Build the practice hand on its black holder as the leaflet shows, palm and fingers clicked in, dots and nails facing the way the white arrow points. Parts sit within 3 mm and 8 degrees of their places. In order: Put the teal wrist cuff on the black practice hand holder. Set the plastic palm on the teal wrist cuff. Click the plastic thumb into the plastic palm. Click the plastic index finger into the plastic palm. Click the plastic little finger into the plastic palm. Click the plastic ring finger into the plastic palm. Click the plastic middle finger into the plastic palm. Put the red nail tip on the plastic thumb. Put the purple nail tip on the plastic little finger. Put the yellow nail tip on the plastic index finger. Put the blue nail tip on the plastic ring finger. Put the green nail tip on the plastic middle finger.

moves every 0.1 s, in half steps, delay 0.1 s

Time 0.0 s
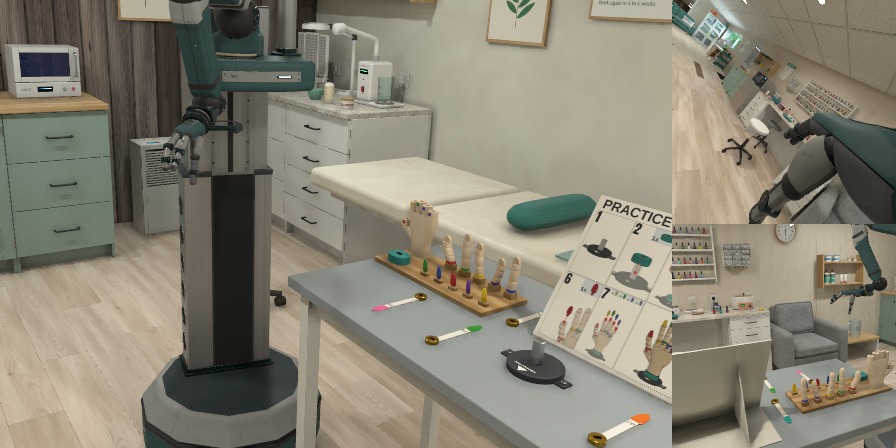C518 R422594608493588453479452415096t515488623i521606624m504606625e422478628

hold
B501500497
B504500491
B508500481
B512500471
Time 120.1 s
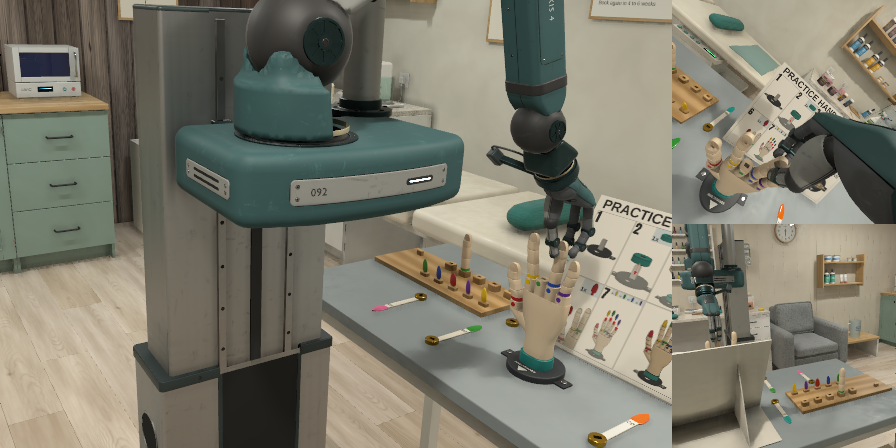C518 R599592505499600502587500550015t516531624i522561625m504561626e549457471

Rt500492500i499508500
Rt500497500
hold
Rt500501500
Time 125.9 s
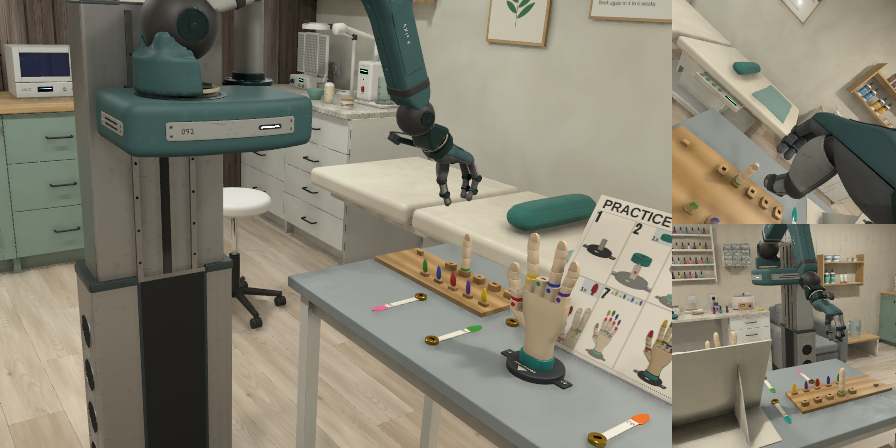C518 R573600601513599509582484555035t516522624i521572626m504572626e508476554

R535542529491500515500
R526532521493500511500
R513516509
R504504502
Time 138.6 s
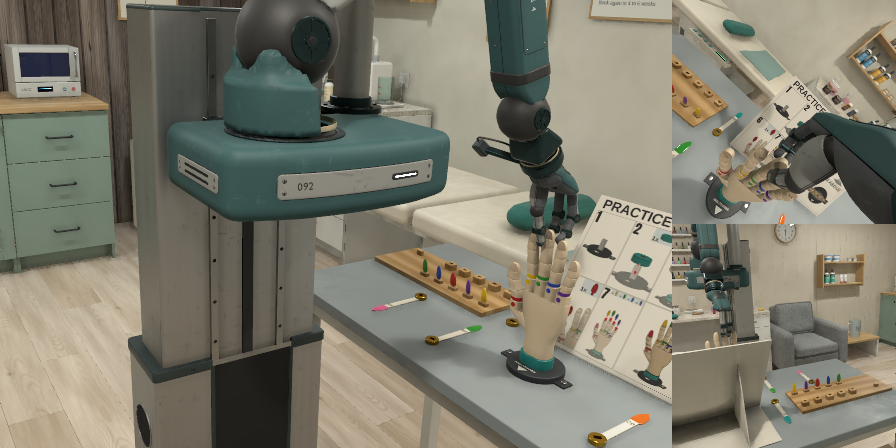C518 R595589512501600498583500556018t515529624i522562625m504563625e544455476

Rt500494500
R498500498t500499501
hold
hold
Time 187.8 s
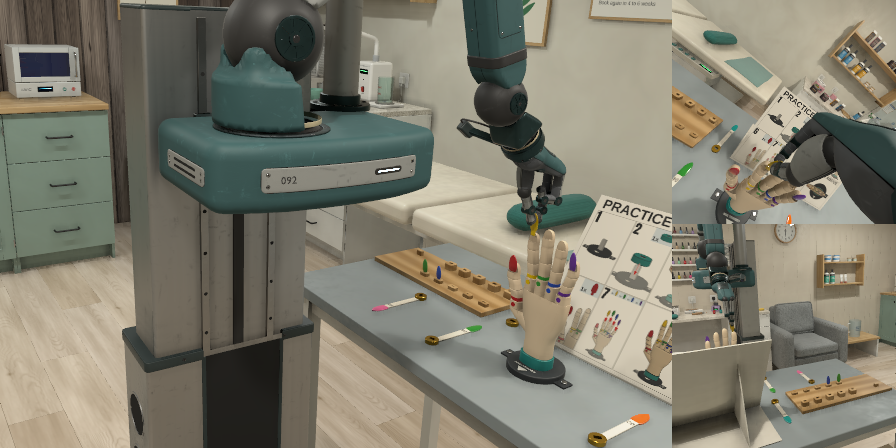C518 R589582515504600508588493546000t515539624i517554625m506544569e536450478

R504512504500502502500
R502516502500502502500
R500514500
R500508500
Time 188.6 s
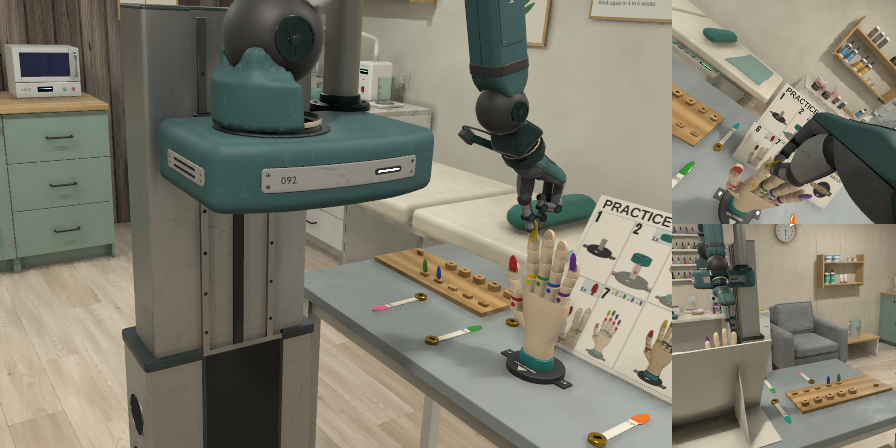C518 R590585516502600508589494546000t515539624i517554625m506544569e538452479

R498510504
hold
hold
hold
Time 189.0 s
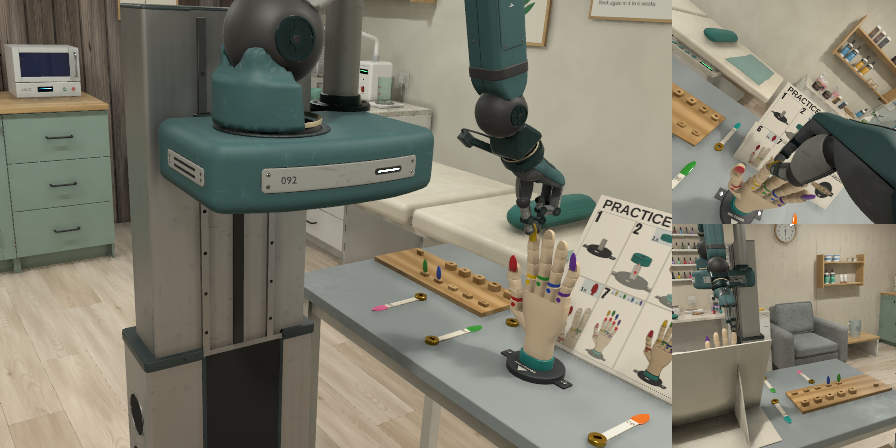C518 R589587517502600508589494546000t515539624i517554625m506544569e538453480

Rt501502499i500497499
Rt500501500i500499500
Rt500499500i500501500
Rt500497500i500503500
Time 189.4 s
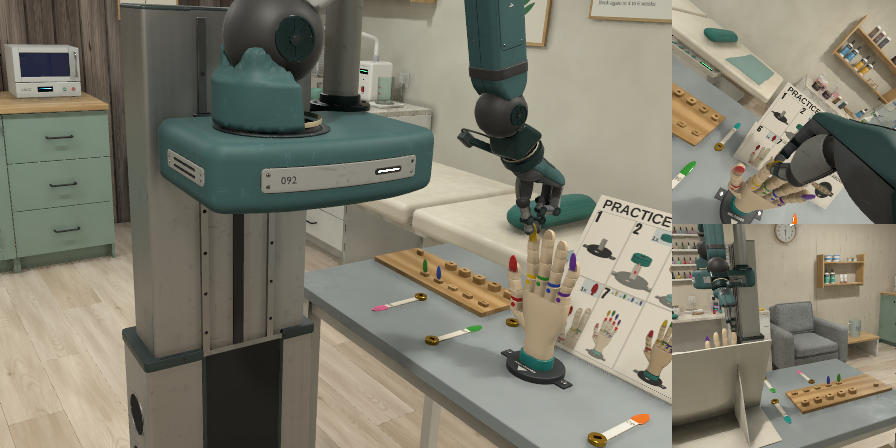C518 R589587517502600508589494546000t515539624i516554626m506544569e538453480

Rt500495500i500505500
Rt500493500i499508500m500500502
Rt500495500i499506500
Rm500500502
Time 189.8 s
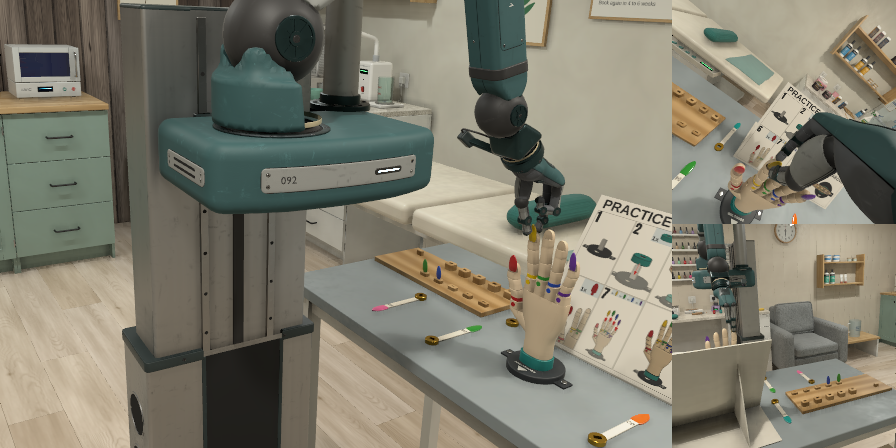C518 R589587517502600508589494546004t515533624i516560625m506544570e538453480

Rm500500502
Rm500500502
R500496500m500500502
R500474500500500498500m500500502
R502452502502498496500
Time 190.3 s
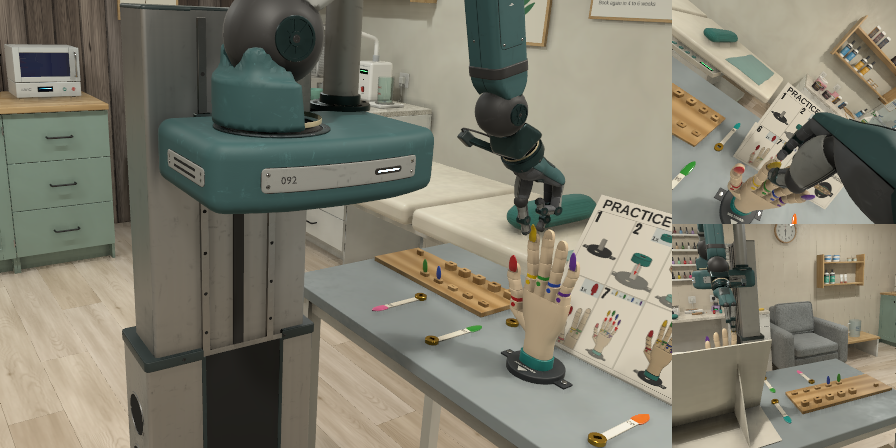C518 R589586517502600508589494546007t515531624i516562625m506544573e538453480

R505454509505496486500
R511468515510494479500
R516482520513494473500
R518490522513494471500
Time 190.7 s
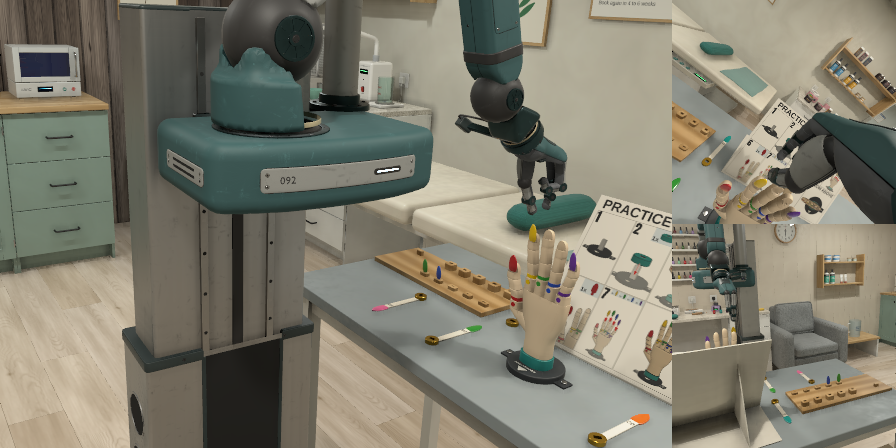C518 R592577519514598513586481548007t515531624i516563625m506544574e534449478

R516494522513494469500
R514494521513494469500
R512494517510496475500
R511496513508496483500
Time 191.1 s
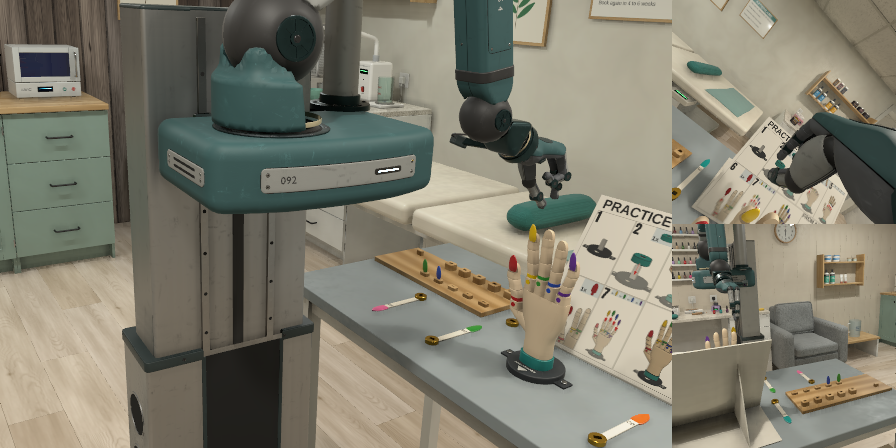C518 R596575524534591523577459549007t515531624i516563625m506544574e538453481

R505498507505498490500
hold
hold
hold
B494500500
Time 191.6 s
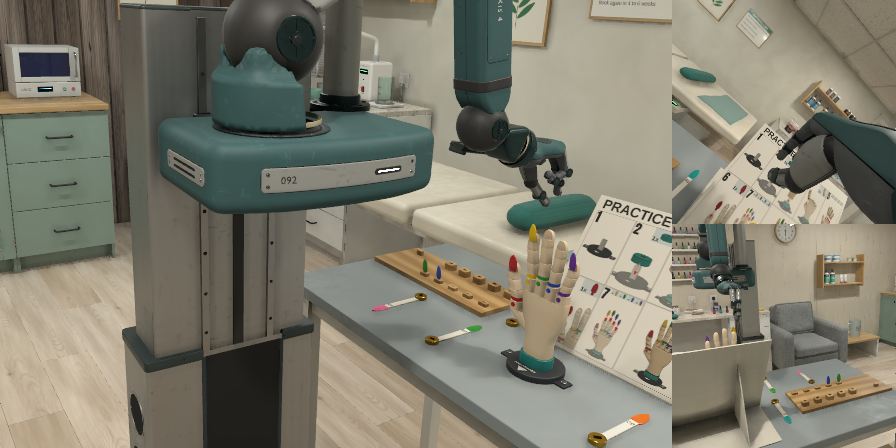C518 R597575525539588526574453548007t515531624i516563625m506544574e539456483

B484500500
B472500500
B462500500
B452500500
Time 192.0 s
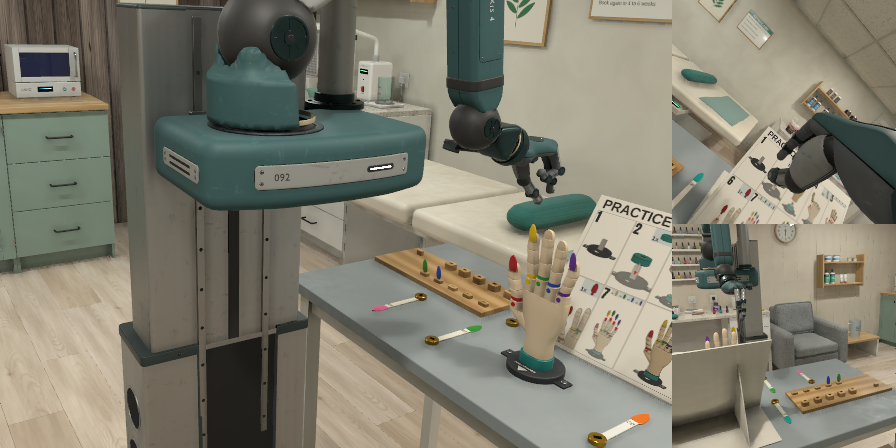C518 R594575530539588526574453548007t515531624i516563625m506544574e536456488

B444500500
B439500500
B436500500
B435500500
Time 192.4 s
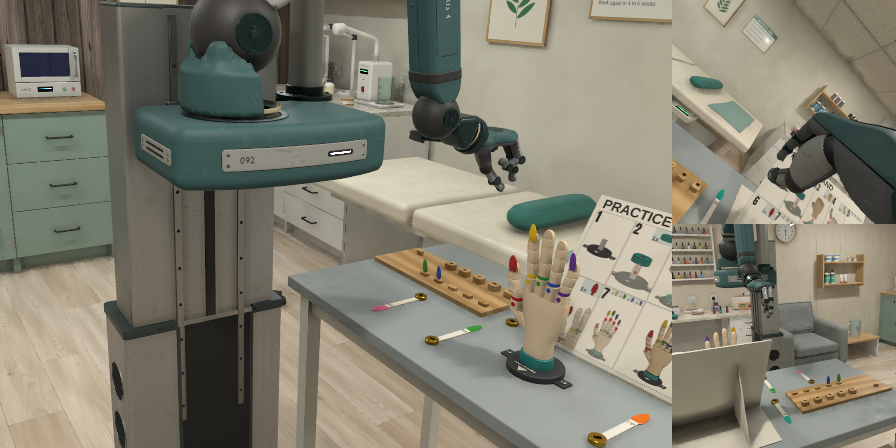C518 R581575550539588526574453548007t515531624i516563625m506544574e523456508

B435500501
B438500501
B443500500
B450500500
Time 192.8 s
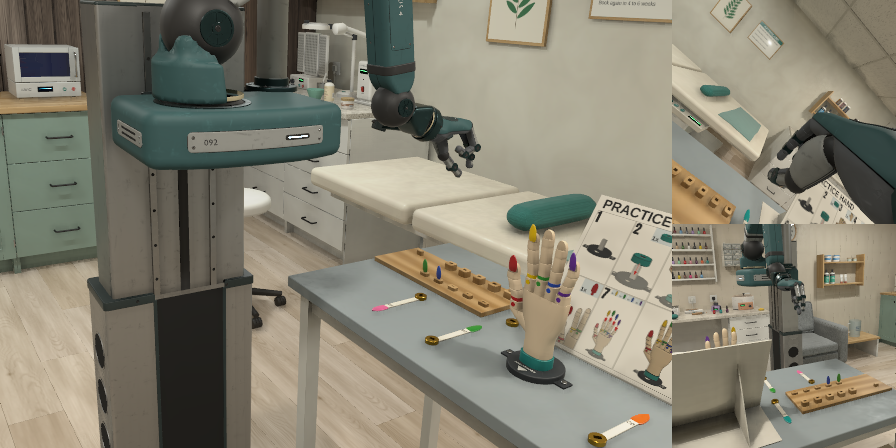C518 R566575574539588526574453548007t515531624i516563625m506544574e508456531

B459500500
B470500500
B481500500
hold
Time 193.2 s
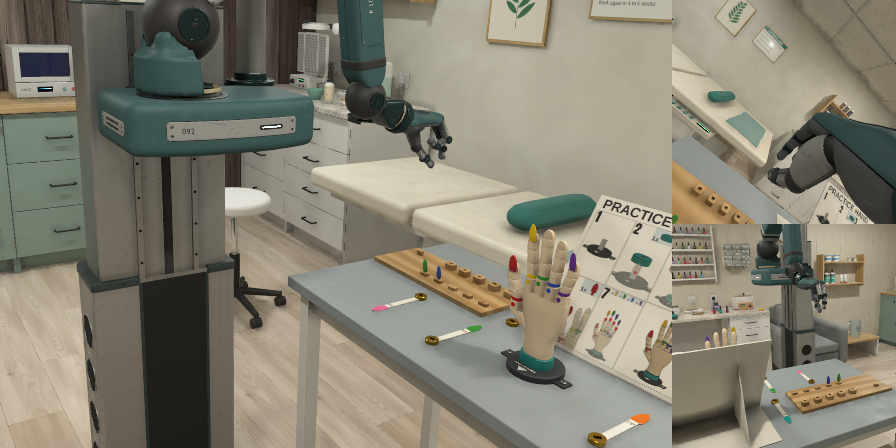C518 R556575590539588526574453548007t515531624i516563625m506544574e498456547

hold
hold
hold
hold
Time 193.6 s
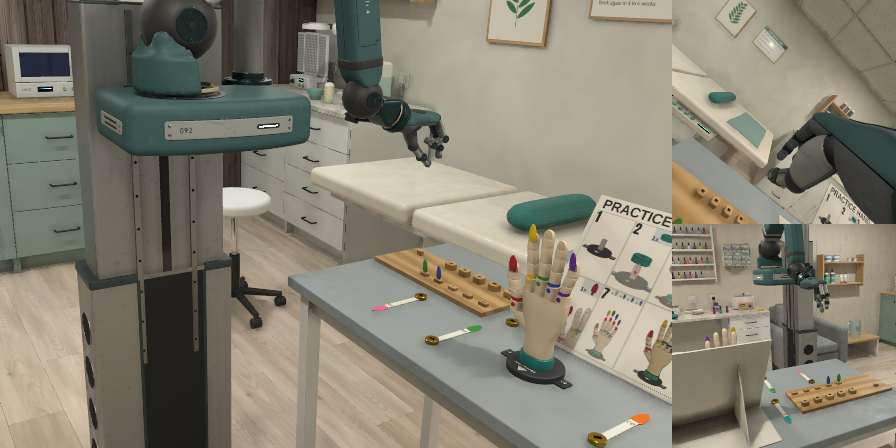C518 R556575590539588526574453548007t515531624i516563625m506544574e497456548

hold
hold
R504518500495500508500
R510536505489500515500
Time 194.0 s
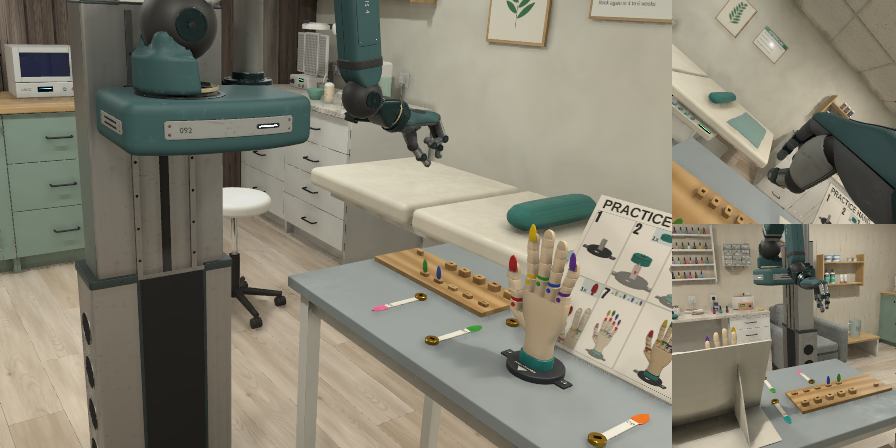C518 R555575591539588526574453548007t515531624i516563625m506544574e497456548

R513550507486500521500
R516558505484500525500
R516558505483500527500
R516560505483502529500
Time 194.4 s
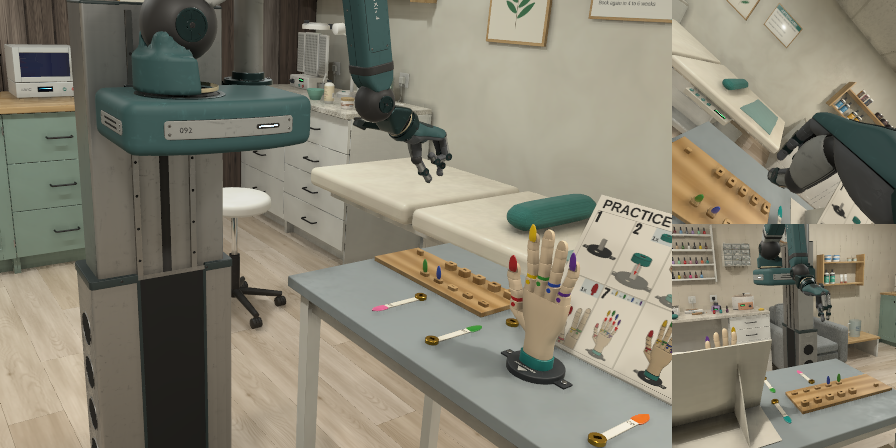C518 R558585592526595517580469552007t515531624i516563625m506544574e500460550

R515560507481500526500
R515560507481500526500
R515560507483500527500
R516560505483500527500
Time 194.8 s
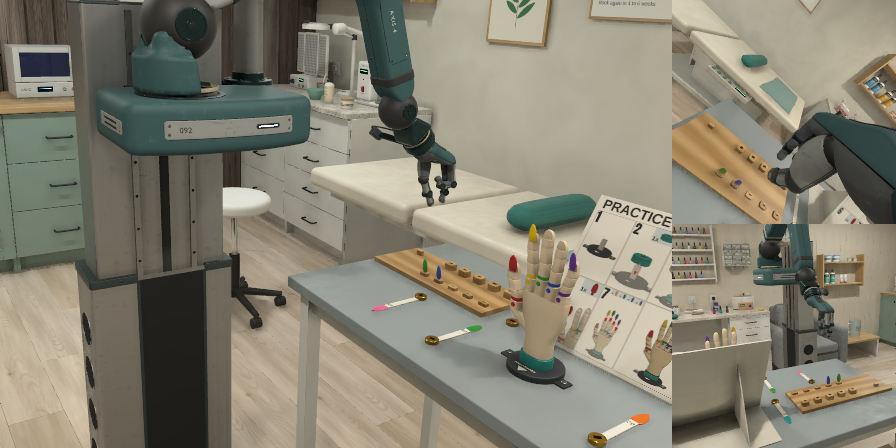C518 R560599593505600503584494554007t515531624i516563625m506544574e505468553

R516560505483500527500
R516560505484500525500
R514550505486500521500
R510538505491500515500
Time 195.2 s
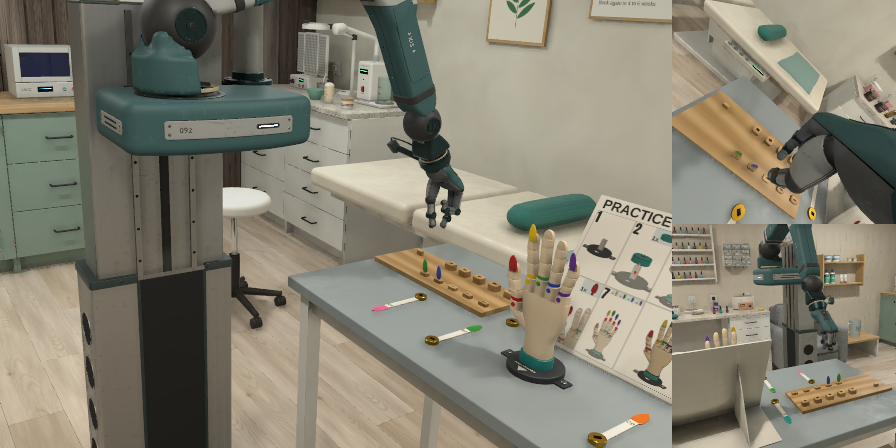C518 R563613594486599491583517553007t515531624i516563625m506544574e510480555

R506520503495500508500
R502506500
hold
hold
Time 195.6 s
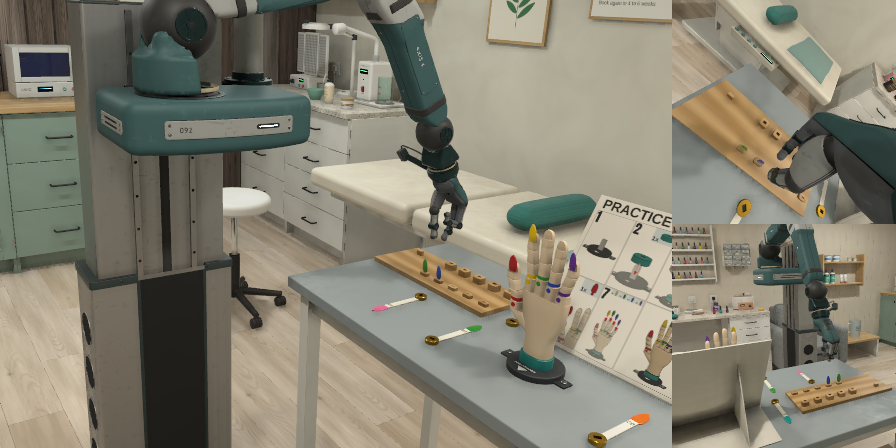C518 R564618594478597486581526552007t515531624i516563625m506544574e512487557

hold
hold
hold
R504520502
R509544507
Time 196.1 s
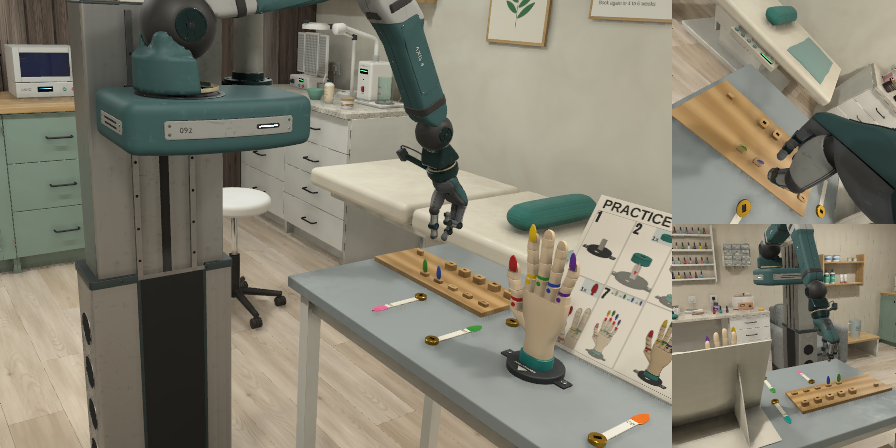C518 R564618594479597486581525552007t515531624i516563625m506544574e512486557

R511558507
R511560507500498500500
R508552505
R504542502
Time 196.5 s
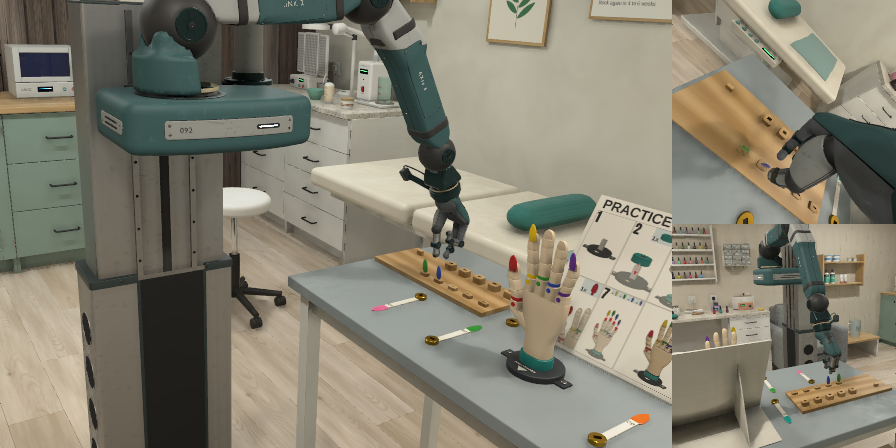C518 R567630596478596485581526553007t515531624i516563625m506544574e514498558

R500534500
R500530500
R500518500
hold
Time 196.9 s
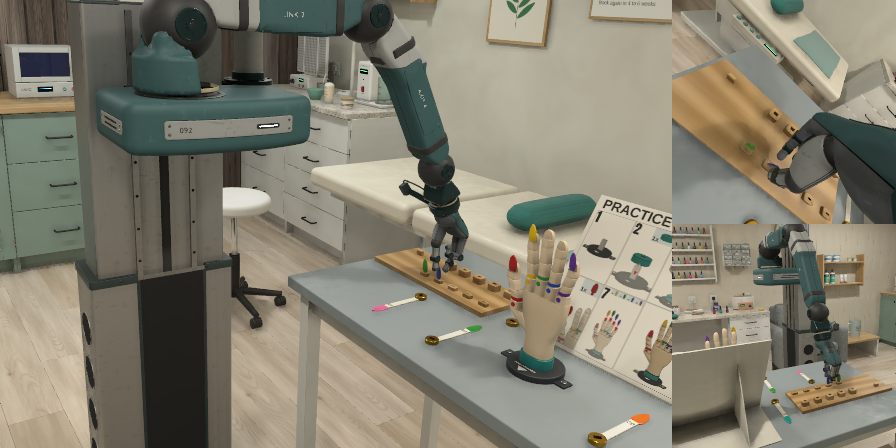C518 R567638596478597485581526553007t515531624i516563625m506544574e515506559

hold
hold
Rt500504500i500495500
hold
Rt500504500i500494500
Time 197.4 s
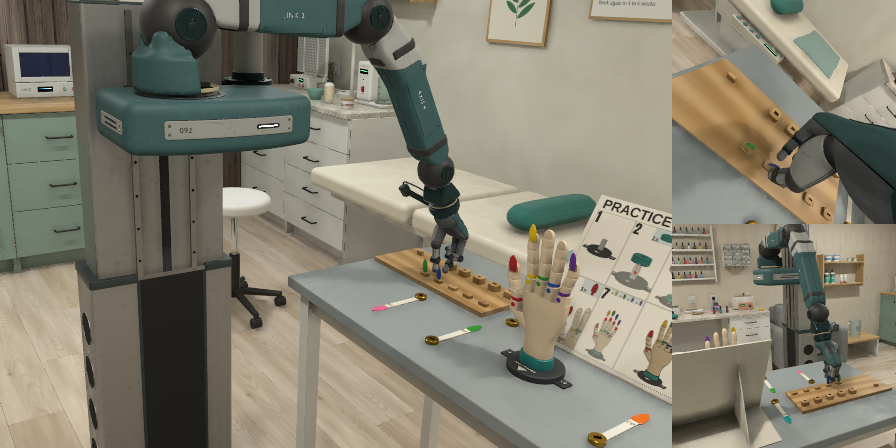C518 R567638596479597486581526553004t515533624i516560626m506544574e515506559

Rt500504500i501494500
Ri501494500
Rt500503500i501494499
Rt500504500
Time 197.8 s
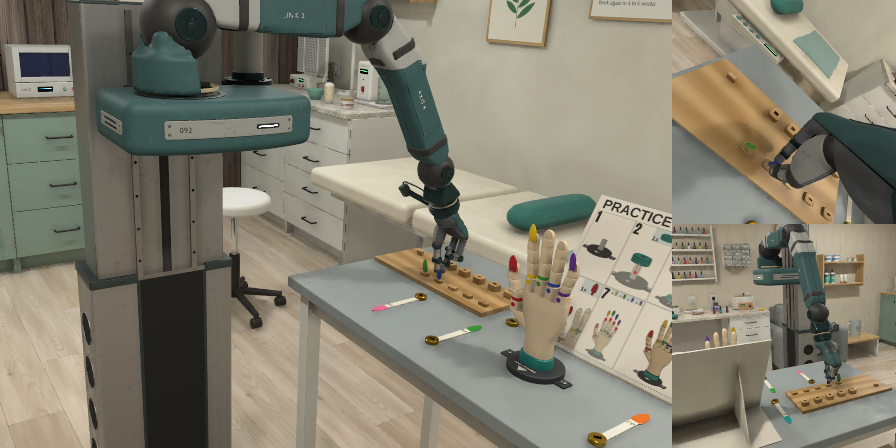C518 R567638596479597486581526553000t515537624i516554626m506544574e515506559

Rt500502499i500496499
Rt500504499i500496499m500500497
Ri501494498
Rt501504499m500500497
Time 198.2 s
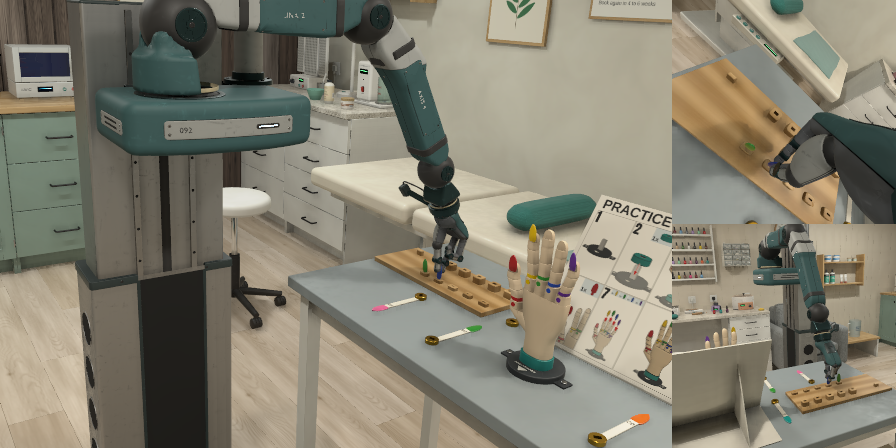C518 R567638596479597486581526553000t515537624i516552626m506544572e515506559

R498498500m500500497
R498486498
R498468498502502500500
R494444495502502496500
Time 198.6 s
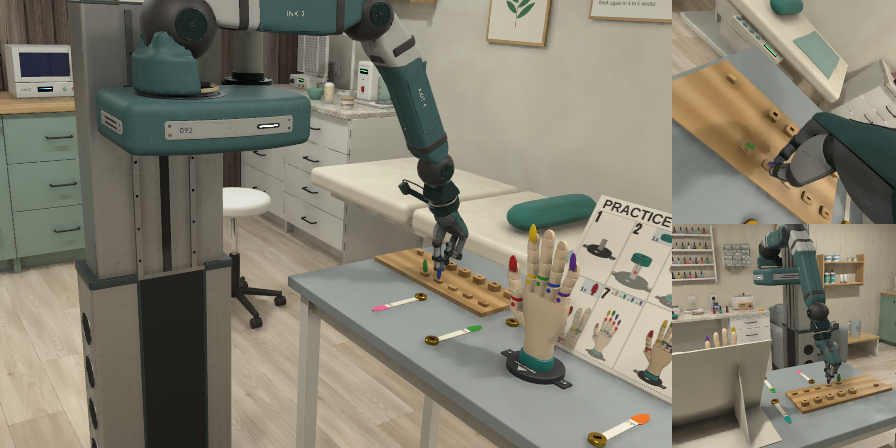C518 R567636596479597486581526553000t515537624i517552626m506544569e515505559

R487426491505500494500
R483412490505500492500
R481406488507500491500
R481402488507500491500
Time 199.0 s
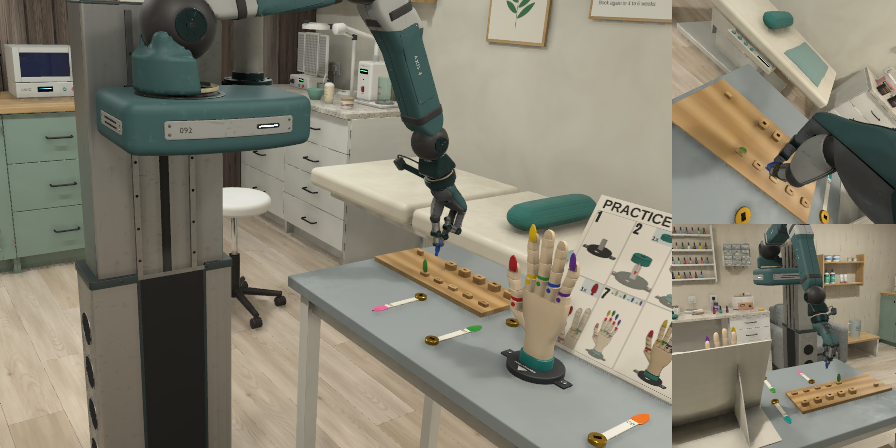C518 R564619594484598490583519553000t515538624i517552626m506544569e513489557

R481402488505500490500
R481402488505500490500
R481402488507500491500
R481402488507500491500
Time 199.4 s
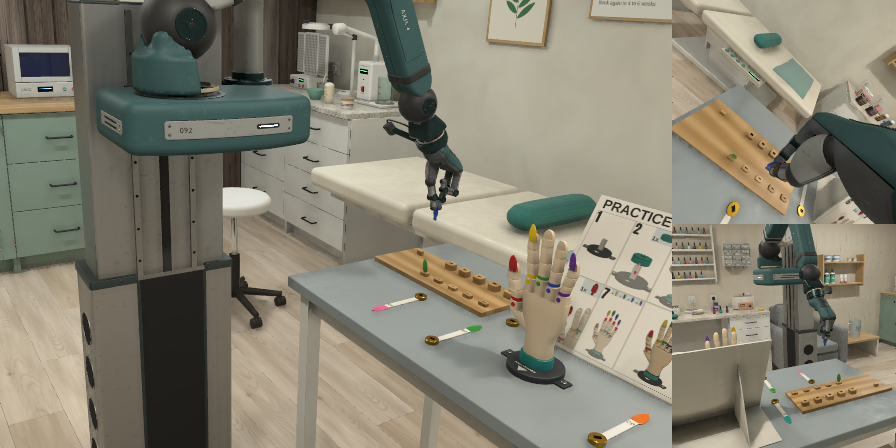C518 R560598592492600495584510554000t515538624i517552626m506544569e506469552

R477406486505500492500
R465416483507500491500
R452430477507498489500
R448456477505498490500
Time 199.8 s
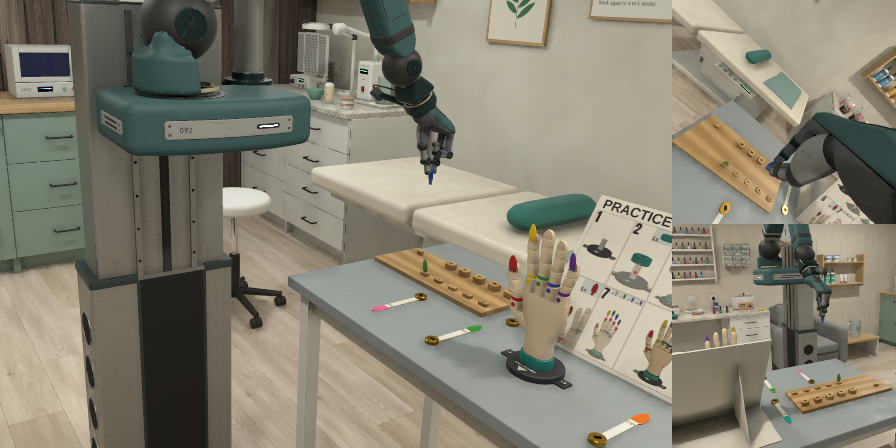C518 R554578589500600500584500554000t515538624i517552626m506544569e495452546

R454480482505498494500
R473494489
hold
hold
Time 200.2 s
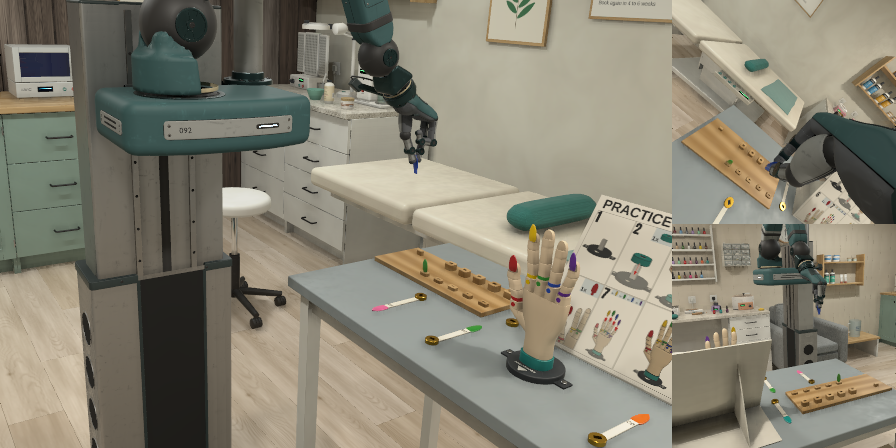C518 R547574585504600503583495555000t515538624i517552626m506544569e488445542

hold
hold
B505500500
R500500500 B514500500
B525500500
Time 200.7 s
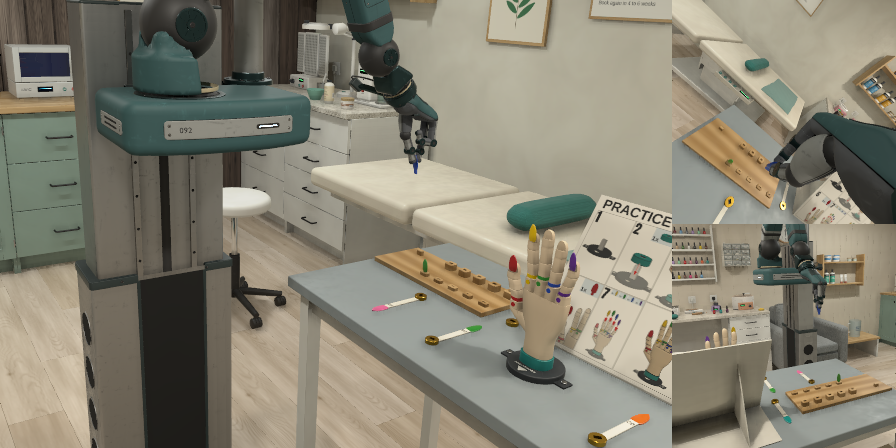C518 R547574585504600503583495555000t515538624i517552626m506544569e488445541

B535500500
B544500500
B551500499
B557500499
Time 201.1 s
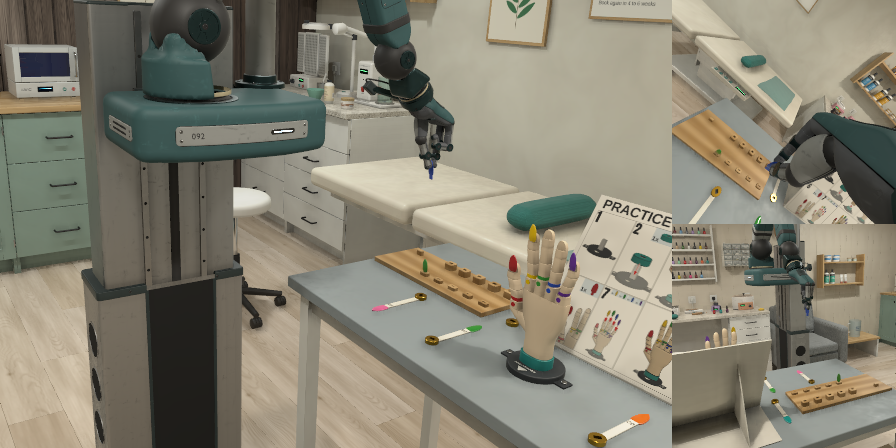C518 R555574573504600503583495555000t515538624i517552626m506544569e496445529

B563500499
B567500500
B568500500
B568500500
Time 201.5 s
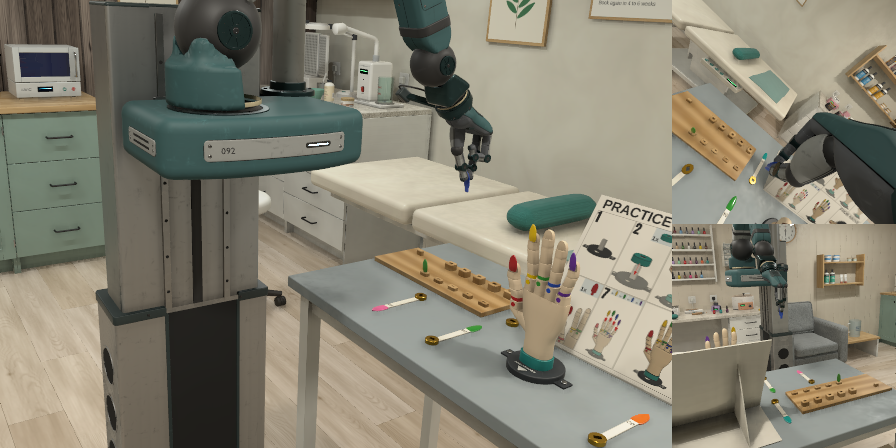C518 R569574550504600503584495555000t515538624i517552626m506544569e510445507

B566500499
B563500499
B559500499
B552500500
